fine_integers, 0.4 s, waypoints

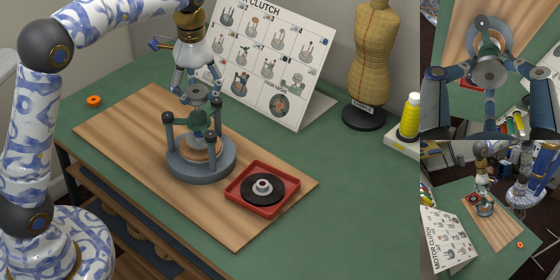R 517 -10 1021, 0 1 -100, 100 -3 0, 51, tips 0 -34 146, 29 16 146, -29 16 146. Base. Camera -227 -881 1872, 50 56 -66, 71 -70 -5
51734,-1011,102123,-22511,-21893,-129,5119,0,-3436,14617,2921,1644,14596,-2853,1639,14625,0,0,0

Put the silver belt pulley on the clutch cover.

51766,-1040,101362,-22514,-21890,-127,3642,0,-2216,14259,1414,683,14009,-1289,787,14064,-20,4,-1
